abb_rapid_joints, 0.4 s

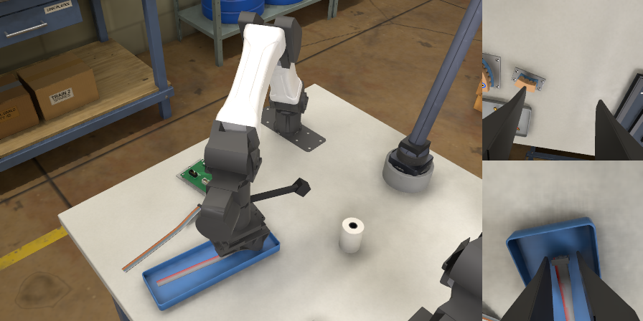R joints 30 35 83 64 91 42, 374 -88 20, -1 -2 -100, 20 98 -2, 30. L joints 1 23 75 80 90 -1, 399 296 126, 3 -1 -100, 3 100 -1, 75. Camera 775 330 742, -49 -56 -67, -74 67 -2
T_ROB_R: MoveAbsJ [29.9,34.6,82.6,63.9,90.7,41.6], vmax, fine, tool0;
T_ROB_R: g_MoveTo 29.8;
T_ROB_L: MoveAbsJ [0.6,23.3,74.9,79.9,89.5,-1.3], vmax, fine, tool0;
T_ROB_L: g_MoveTo 75.0;

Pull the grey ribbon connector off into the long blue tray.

T_ROB_R: MoveAbsJ [29.9,32.3,77.1,69.7,90.8,41.7], vmax, fine, tool0;
T_ROB_R: g_MoveTo 73.7;
